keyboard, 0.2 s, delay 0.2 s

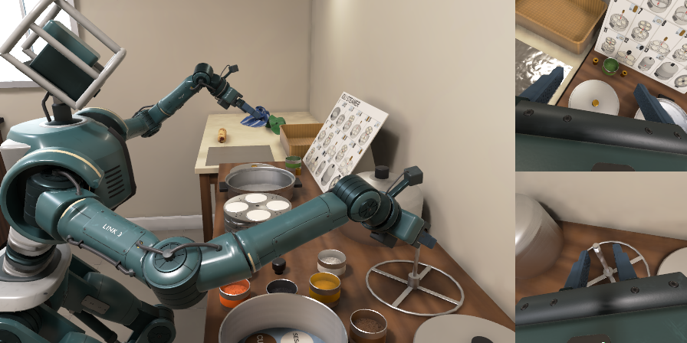R 301 382 685, 71 57 41, 50 0 -87, 36. L -31 278 1403, 72 64 26, 34 0 -94, 110. Base. Camera 1315, -1 34 94, 100 2 0

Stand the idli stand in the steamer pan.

R> f1 w1
